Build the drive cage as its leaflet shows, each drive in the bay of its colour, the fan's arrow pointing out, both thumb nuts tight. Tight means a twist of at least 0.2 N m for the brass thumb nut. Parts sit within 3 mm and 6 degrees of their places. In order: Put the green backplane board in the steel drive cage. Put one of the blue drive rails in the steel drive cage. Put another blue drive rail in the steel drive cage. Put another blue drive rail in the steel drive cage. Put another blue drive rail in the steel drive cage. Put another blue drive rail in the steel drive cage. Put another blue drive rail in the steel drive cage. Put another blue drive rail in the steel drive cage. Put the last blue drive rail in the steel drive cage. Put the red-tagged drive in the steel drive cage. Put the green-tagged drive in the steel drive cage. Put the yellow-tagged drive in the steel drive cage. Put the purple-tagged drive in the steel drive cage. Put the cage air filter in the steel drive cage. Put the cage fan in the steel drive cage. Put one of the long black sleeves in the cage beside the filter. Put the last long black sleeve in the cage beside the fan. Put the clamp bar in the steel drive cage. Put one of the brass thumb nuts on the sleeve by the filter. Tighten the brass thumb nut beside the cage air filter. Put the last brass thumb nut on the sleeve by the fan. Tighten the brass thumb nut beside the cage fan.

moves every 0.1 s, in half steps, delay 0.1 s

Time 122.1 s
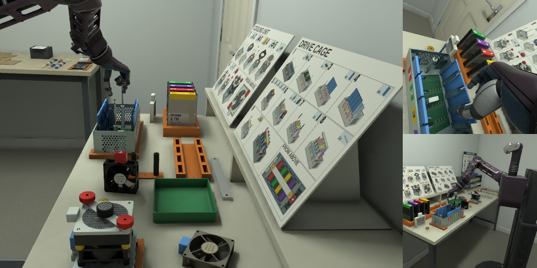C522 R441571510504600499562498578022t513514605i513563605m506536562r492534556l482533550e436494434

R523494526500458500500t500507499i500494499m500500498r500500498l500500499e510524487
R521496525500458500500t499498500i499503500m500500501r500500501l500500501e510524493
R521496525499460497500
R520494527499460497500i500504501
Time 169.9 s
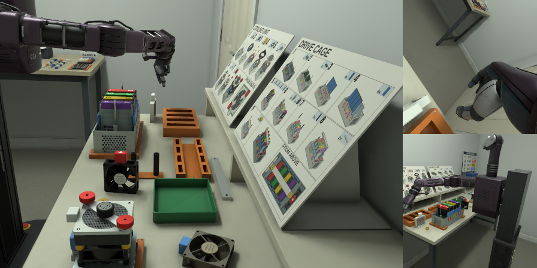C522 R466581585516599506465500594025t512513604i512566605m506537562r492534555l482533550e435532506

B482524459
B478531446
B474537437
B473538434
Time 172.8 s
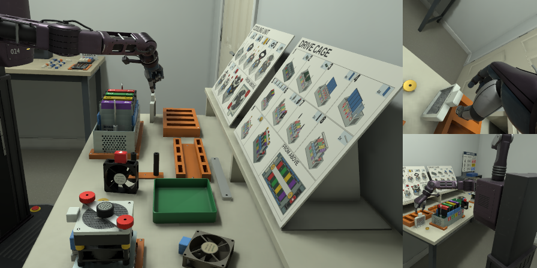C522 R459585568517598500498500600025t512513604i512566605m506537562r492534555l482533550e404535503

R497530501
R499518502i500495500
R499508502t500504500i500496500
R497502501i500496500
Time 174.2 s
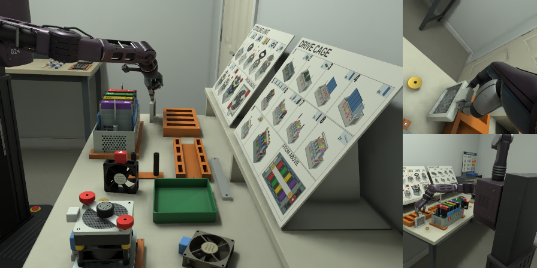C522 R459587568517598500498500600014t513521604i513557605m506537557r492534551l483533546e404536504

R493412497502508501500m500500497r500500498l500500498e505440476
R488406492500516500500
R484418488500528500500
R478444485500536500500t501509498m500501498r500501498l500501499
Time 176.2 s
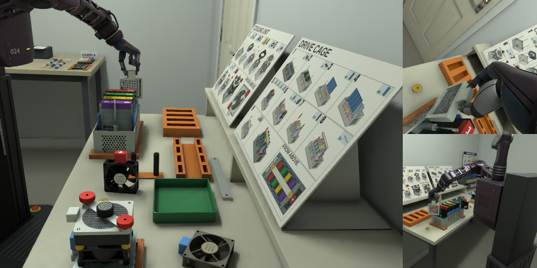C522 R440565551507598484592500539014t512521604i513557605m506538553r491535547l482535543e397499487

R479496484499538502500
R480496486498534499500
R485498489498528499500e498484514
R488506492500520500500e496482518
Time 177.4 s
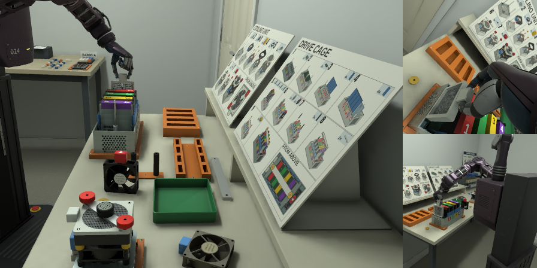C522 R436568546502599483599499511014t512521604i513557605m506538553r491535547l482535543e396495490

R501524498
R499526506
R498526508
R497528505
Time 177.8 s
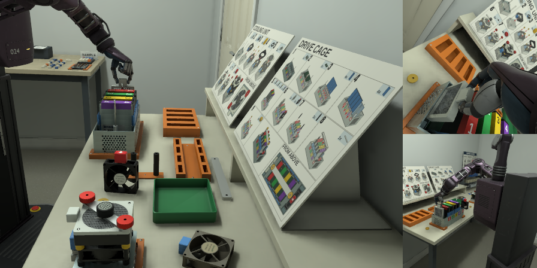C522 R436573545503599484599498511014t512521604i513557605m506538553r491535547l482535543e398499490

R498528504
R497518501
hold
hold
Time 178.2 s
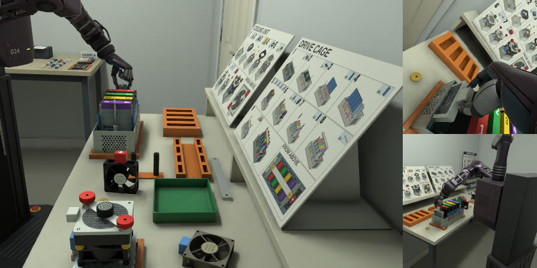C522 R436577545503599484599498511014t512521604i513557605m506538553r491535547l482535543e399502491

R499500502
hold
R498502504496500500500
R498506504487500499500
R499510506479500497500
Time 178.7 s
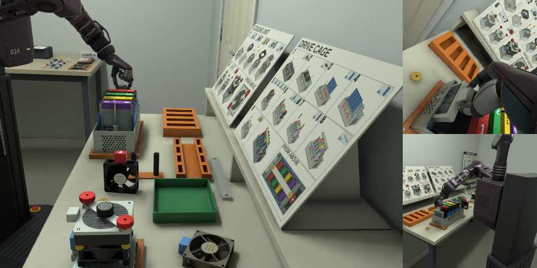C522 R436578545504598480599499511014t512521604i513557605m506538553r491535547l482535543e399502493

R499514506473500496500
R499516506470500497500e512514550
R499518506469500496500e513524548
R499516506470500497500e508518548
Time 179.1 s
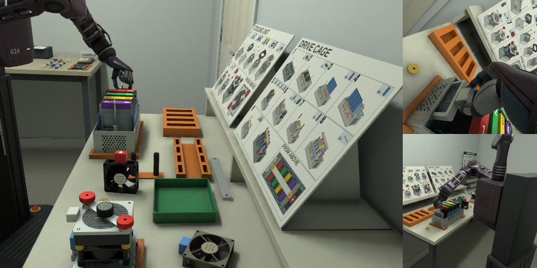C522 R436580546505593464599499511014t512521604i513557605m506538553r491535547l482535543e402504502

R498512504477500498500e503506550
R498516504484500497500e500498538
R497526501
R497534501
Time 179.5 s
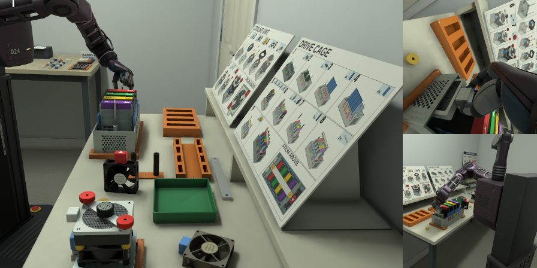C522 R436584546507587451599499512014t512521604i513557605m506538553r491535547l482535543e402506510

R500534500
R500526500t501504499i501495499
Rt500501500i500501500
Rt500498500i500503500
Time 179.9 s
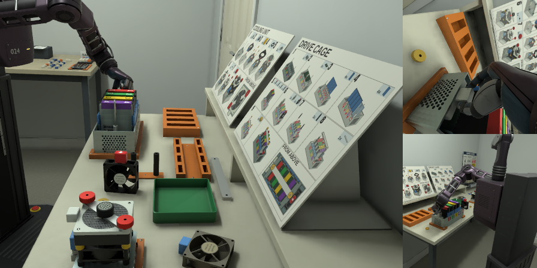C522 R436590546507587450599498512015t512520604i513557605m506538553r491535547l482535543e403510511

Rt500496500i500505500
Rt500495500i500506500m500499502r500500501l500500501
Rm500499505r500499504l500500503
Rt500499500i500502500r500499503l500499503
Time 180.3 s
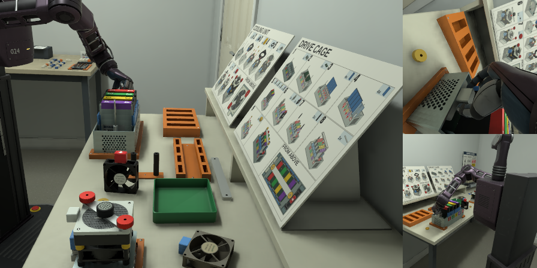C522 R436590546507587451599498512022t512516604i513563605m506538554r491535548l482535543e403510511

R497494501m500500505r500499505l501498504
R497474501m499500505l500499503
R499450502r500500504
R501426498r500500502l500500501e485444489
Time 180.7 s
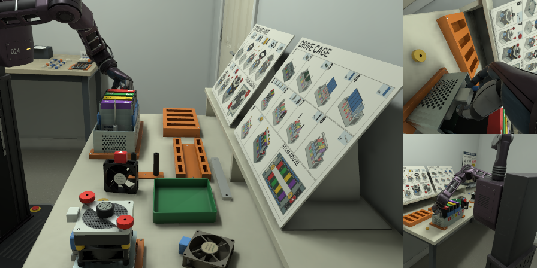C522 R436587546507587451599498512022t512515604i513564605m505537561r491534553l482534548e402507510

R500412491l500500501e479432479
R503414470504502502500r500500501
R509428447510504502500t500499500e471440434
R515456421514504502500m500500501e467448419
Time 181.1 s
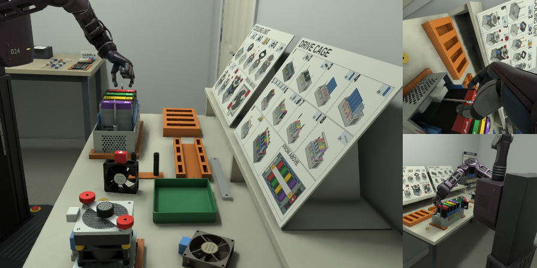C522 R437569540506588453599499510023t512515604i513564606m505537562r491534555l481534549e398494501

R519478403516504503500e467470401
R519492392519504502500e465494386
R522496387519504502500e459506379
R522498387519504502500e452514385
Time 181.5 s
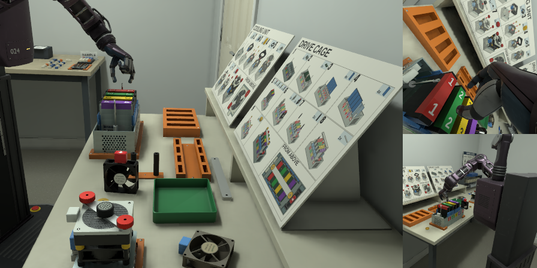C522 R440566523504593463600499508023t512515604i513564606m505537562r491534555l481534549e390491480

R521498388520504500500e446518393
R521498388522504501500e443530396
R521496388520504500500e441546400
R522500387520504500500e440554410
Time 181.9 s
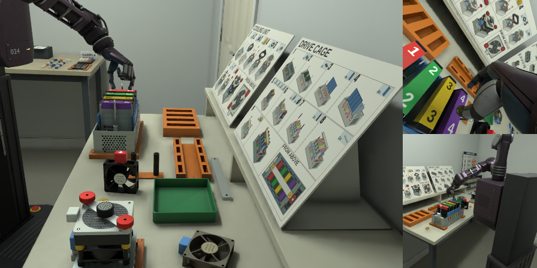C522 R445566500502597477600499505023t512515604i513564606m505537562r491534555l481534549e379497459

R523500385520504500500
R522498387520504500500
R521496388520504500500
R521498388520506500500
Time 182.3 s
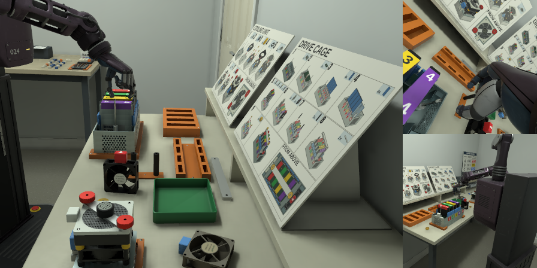C522 R450566477501600491600500503023t512515604i513564606m505537562r491534556l481534549e369505446

R521498388520506500500
R519498388518504500500
R520500390518504500500
R520506395518504500500e507536499
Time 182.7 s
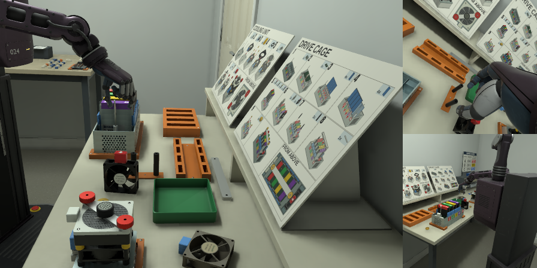C522 R454566452500600507600500499023t512515604i513564606m505537562r491534556l481534549e365512442

R518516405516502499500
R515536425512502497500
R510558445509502500500
R505562469504502500500
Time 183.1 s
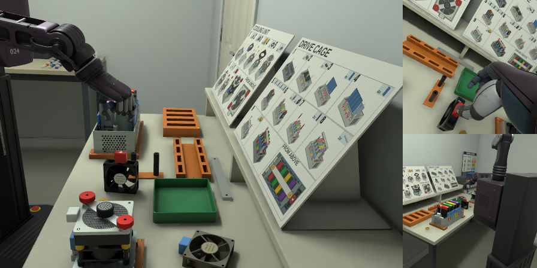C522 R458573436500599517600500497023t512515604i513564606m505537562r491534556l481534549e371522444

R501552489
R498530499
hold
hold
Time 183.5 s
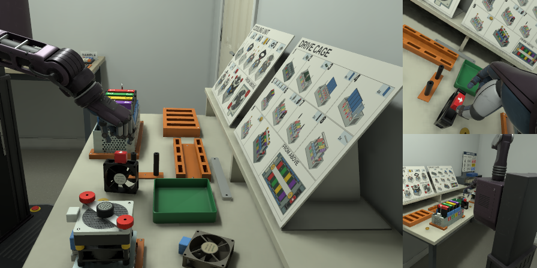C522 R458580434500598518600500497023t512515604i513564606m505537562r491534556l481534549e372526445

R498498504
hold
R500504504
R502518505498502499500
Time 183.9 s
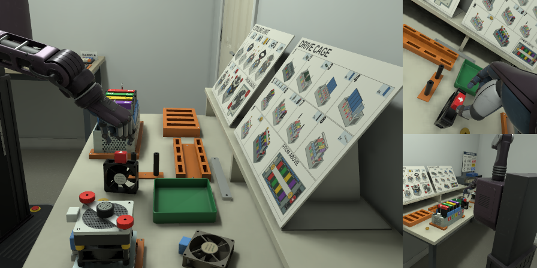C522 R458581434501598517600500496023t512515604i513564606m505537562r491534556l481534549e372526445

R504532506
R502538505
R499532502t501505500i500495500l501499501
R498524504
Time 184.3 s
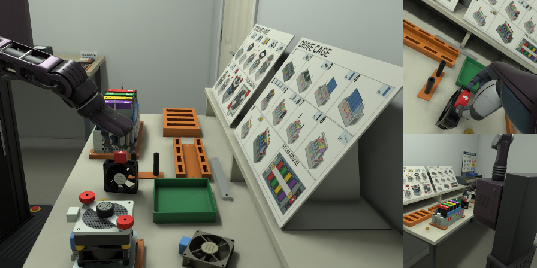C522 R459588434501599517600500496022t512515604i513563606m505537562r491534556l482534549e373530446

R498514504t500505500i499495500
Rt500504500i500494500
Rt500503500i500494500
Rt500499500i500498500
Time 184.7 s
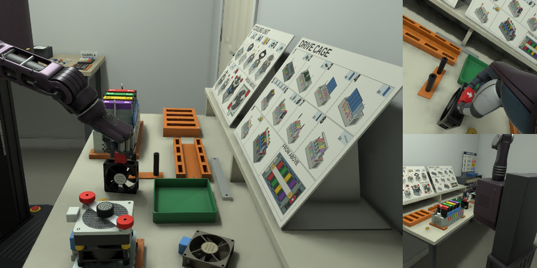C522 R459590435501599517600500496015t513519605i513557606m505537562r491534556l482533550e374532447

Rt500506499i501492498m500500499r500500499l500500499
Rt501514497i502486496m500500497r500500497l500500498
Rt502519495i503482494
R496496503i502483494m500500497l501500498
R496476503t501519495i502482494m500500497r500500498l501501498
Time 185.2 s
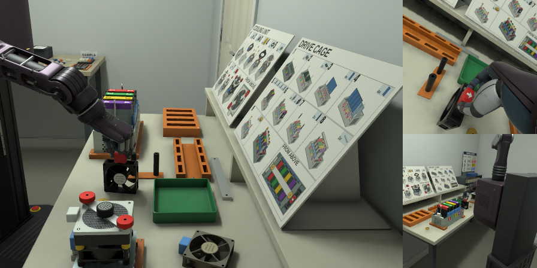C522 R459590435501599517600500496013t513521604i514556606m505537560r492534553l482533548e373532447

R497450505r500500498
R494422517t502519494m500500497r500500498l500500498
R488410534500498500500e474436484
R479414559500494500500m500500498r500500498l500500498
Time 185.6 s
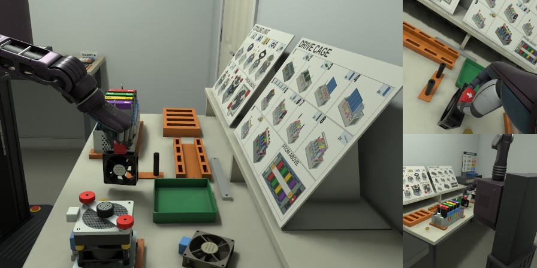C522 R458579436501599517600500496013t513521604i513556605m505537556r492534551l482533546e370523444

R472434580500492500500t502518495m500500498r500500498
R468458598500490500500
R466474606502490501500m500501498r500501498l500501499
R465482609502490501500e482468496
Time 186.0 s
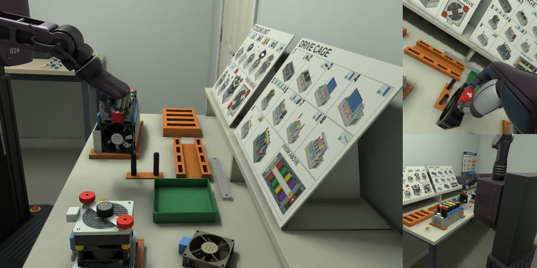C522 R452567455500599516600499502013t513521604i512556605m505537554r492534549l482534544e363514441

R465484607502490501500e488468501
R465486603500490500500
R469486596499490502500
R473490576501492503500
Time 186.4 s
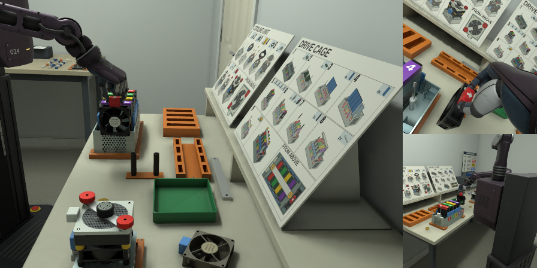C522 R446565473500599516600499508013t513521604i512556605m505538553r492535548l482535544e362508441

R480494557502494501500
R488506534
R494516517
R497516507
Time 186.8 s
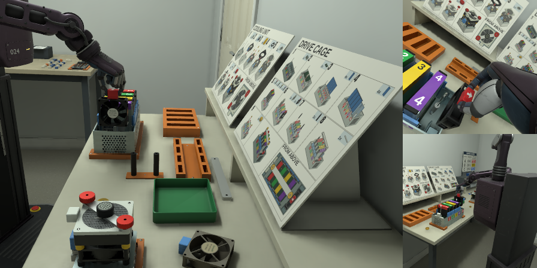C522 R443565483499599517599500511013t513521604i512556605m505538553r492535548l482535544e363508442

hold
hold
hold
R498502508498496499500
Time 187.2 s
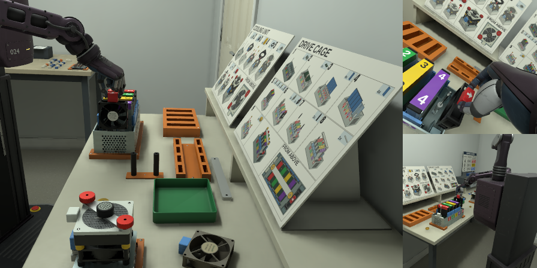C522 R443567483498599517599500511013t513521604i512556605m505538553r492535548l482535544e363508442

R499506511498494499500
R499514511498494499500
R500522504t501519495r500501499l500501499
R498526499e503508499
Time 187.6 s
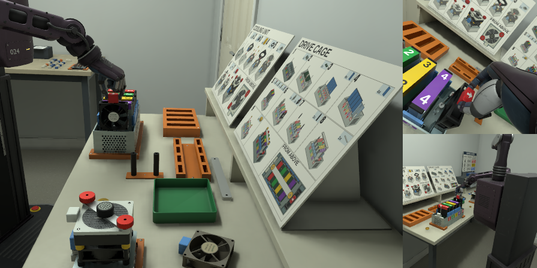C522 R443570484498599516599499515013t513521604i512556605m505538553r492535548l482535543e364509442

R499526497e503508499
R499528497e503510499
R499528502e504512500
R499518502e505504503
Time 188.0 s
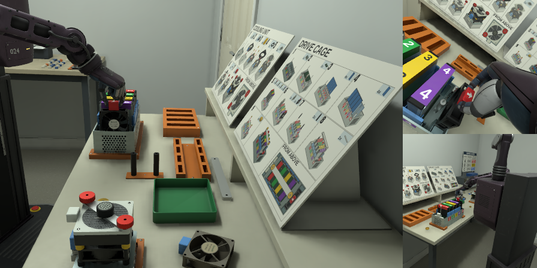C522 R443575483498599516599500514013t513521605i512556605m505538553r492536547l482536543e365511442

Re502502501
hold
hold
R498516504
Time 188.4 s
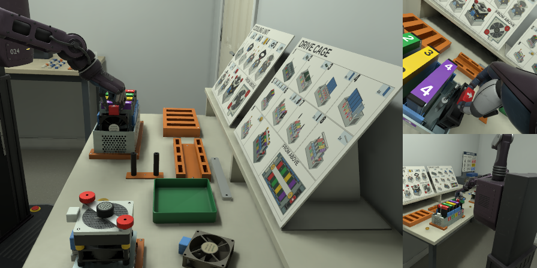C522 R443576483498599516599500514013t513521605i512556605m505538553r492536547l482536543e365511442

R498534504
R498548504
R498550504
R498542504
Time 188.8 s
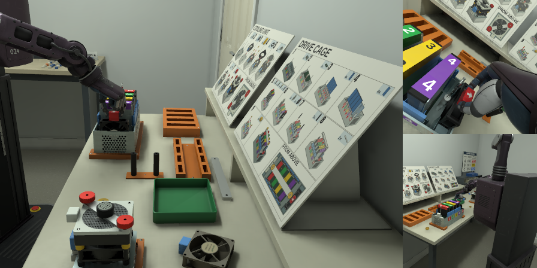C522 R443584484498599516599500514013t513521605i512556605m505538553r492536547l482536543e367516443

R496530503t500514496i502486496
Rt500505499i501495499
Rt500499500i500501500
R499498502498502499500t500497500i500503500
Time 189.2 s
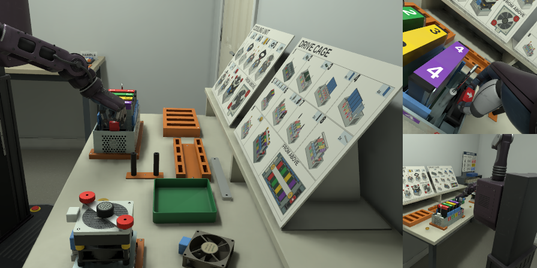C522 R443589484498599516599499514015t513520605i512557606m505538553r492536547l482536543e368518443

Rt500495500i500505500
Rt500495500i500506500m500499504r500500503l500499503
Rt500498500i500504500m500498506r500499503l501498504
Ri500501500m500499506r500498506l501497504
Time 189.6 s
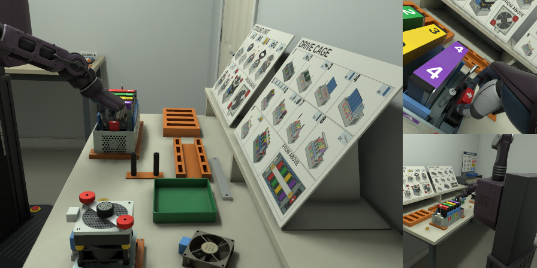C522 R443589484499599515599499514022t513515605i512563606m505537556r492535549l482534545e368518443

R498492504m500500505l500499503
R498478504m500500504r500500504l500500503
R499470502m500500502r500500502e496478500
R499468502m500500501r500500502
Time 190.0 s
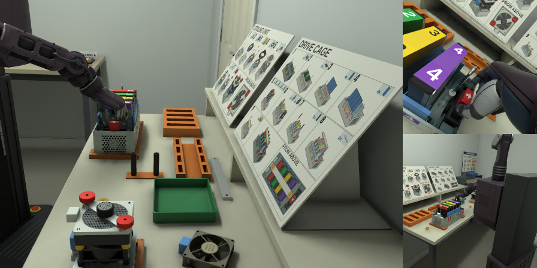C522 R443586484499599515599499514022t513516605i512563606m505536561r492534554l482533548e367516443

R499476502l500500501
hold
hold
hold
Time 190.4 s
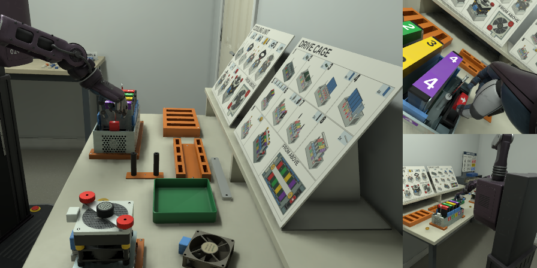C522 R443583484499599515599499514022t513516605i512563606m505536562r492534555l482533550e367514443

R498498504i500501500m500500501
Rt500494501i501507501m500501510
Rt500485501i503516501m499512530
Rt500478499i506521499m499531539
Rt500480498i505516498m500549531
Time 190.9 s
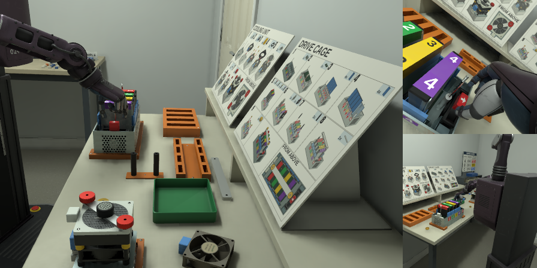C522 R443583484499599515599499514040t513506606i514575607m504541584r492534555l482533550e367514443

Ri505510498m501536515
Rm501523502
Rm501510499
hold
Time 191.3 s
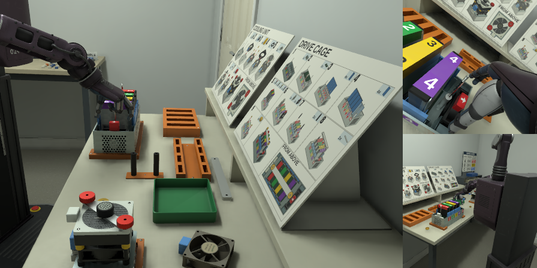C522 R443583484499599515599499514081t513490603i520589604m505585606r492534555l482533550e367514443

hold
R500482500
R502470496t500509501i500495501m500495500
R509476485498500499500t500516501i500488501m500489500
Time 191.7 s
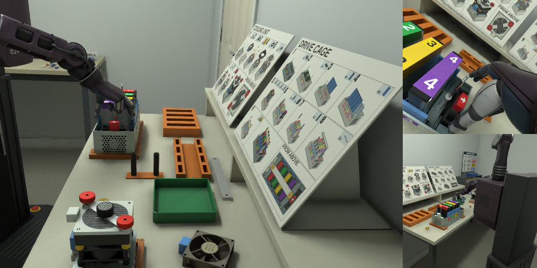C522 R443581484499599515599499514081t513490603i520589605m505589605r492534555l482533550e366513443

R519496469494500499500t500515501i500487501m500489500
R533516447491502500500t500512500i500489500m500489500
R546528429489502499500t500513500i500490500m500488500
R553534414487502499500t500513500i500490500m500488500
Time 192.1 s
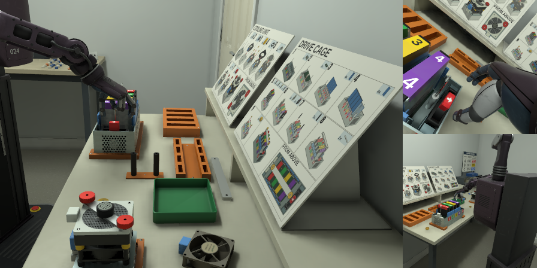C522 R448581475499599511599500513054t513508605i520573606m505575606r492534555l482533550e368515443

R555534411486502498500t500506500i500489500m500488500
R550530422486504498500t500503500i500495500m500495500
R541526435487504499500t500502500i500495500m500494500
R527522455492502498500t500504499i499497499m500498499
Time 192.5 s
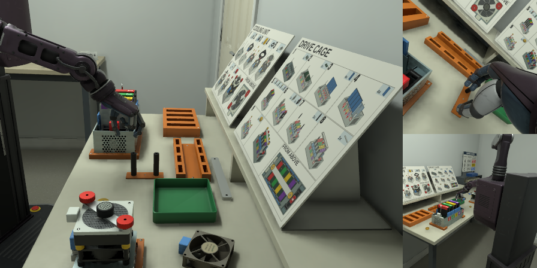C522 R459588458499600503599500511033t513517605i520562606m505563606r492534555l482533550e374522447

R514520474t500502500i500497500m500497500
R505512489496500498500t500505499i500496499m500497499r500500499
R502504496t500499500i500499500m500500501r499500500
Rt500499500i500501500m500501500
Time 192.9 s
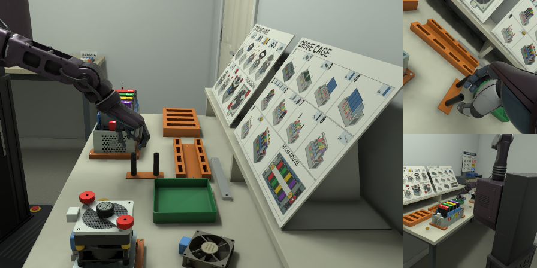C522 R462591453500600500599500511025t513521604i520558605m505559605r492534555l482533550e376526448

Rm500501500
hold
R500508504r501500500
R505526504
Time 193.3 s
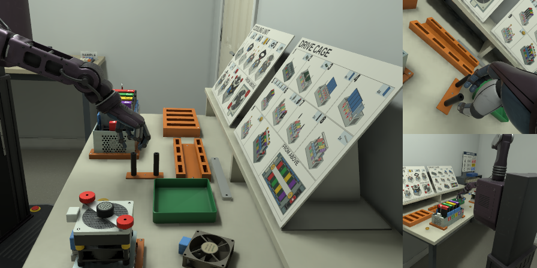C522 R462592453500600500599500511028t513519604i520560605m505560605r491534555l482533550e376526448

R505536504t500504500i500495500m500495500e515520511
R503532504
R498518504t500504500i500495500m500495500
R496506503t500504500i500494500m500495500
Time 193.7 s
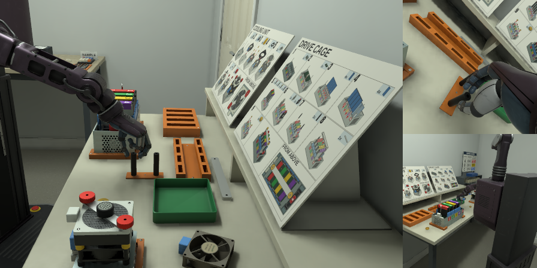C522 R463598453500600500599500511018t513523604i520554605m505555605r492534555l482533550e378529450

Ri500495500m500495500
Rt500503500i500494500m500495500
Rt500503500i500494500m500495500
Rt500504500i500494500m500495500
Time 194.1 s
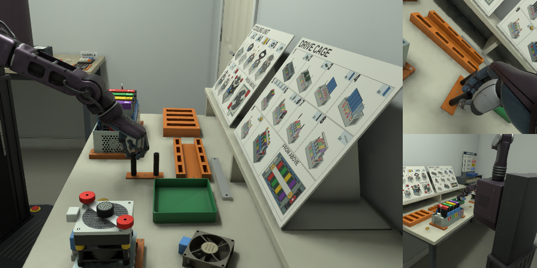C522 R463598453500600500599500511010t513526604i520548606m505550605r492534555l482533550e378529450

Rt500499500i500493500m500500499
Rt500504499i499498499m500498499
R499500502t501507498r500500498l501500498
Ri499500499m500496499
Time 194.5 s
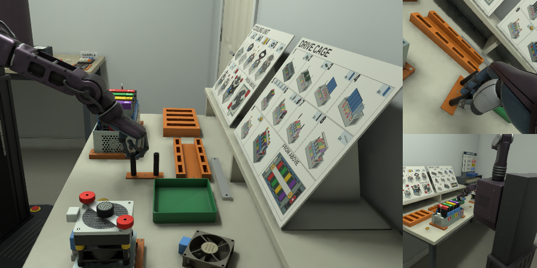C522 R463598453500600500599500511008t513526604i520545605m505549605r492534555l482533549e378529450

Rr500500497
Rt500505499l500500498
hold
R499496502
R499478502r499501499
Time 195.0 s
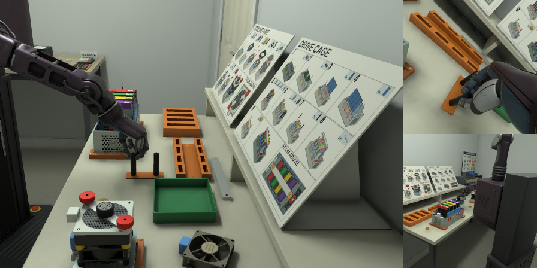C522 R463598453500600500599500511007t513527604i520546605m506549605r492533552l482533547e378529450

R498452504
R496420505
R497398507
R493388519e484432492
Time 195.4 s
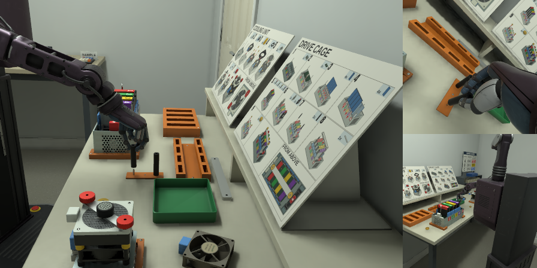C522 R463587453500600500599500511007t513527604i520546605m506549606r491534551l482533546e376522448

R488388536
R480402561t499505498
R475422583r500501499
R470446598l500501499
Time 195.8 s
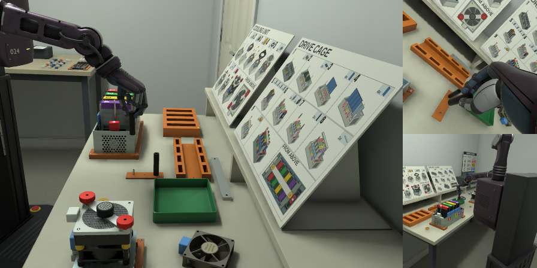C522 R460567462500600499599500511007t513527604i520546605m506549606r491534551l482533546e372508448

R467464608
R465478614e504456520
R466482616e512458526
R464484616e517462530
